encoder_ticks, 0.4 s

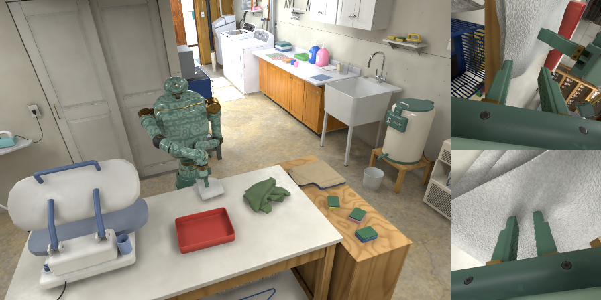R joints 86 -7 -99 51 -121 85 -43, 552 63 30, 10 6 -99, -98 20 -9, 20. L joints -3 6 -41 126 -19 -70 149, 422 52 50, 90 -11 -43, 43 1 90, 34. Torso joints 341. Base. Camera 2042 -99 1162, -84 17 -51, 25 97 -8
3030,1968,919,2627,670,3015,1558,20,2008,2116,1576,3478,1833,1255,3743,34,341,0,0,2048

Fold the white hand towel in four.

3028,1968,918,2627,670,3014,1559,20,2008,2116,1576,3478,1833,1255,3743,34,341,-15,0,2048
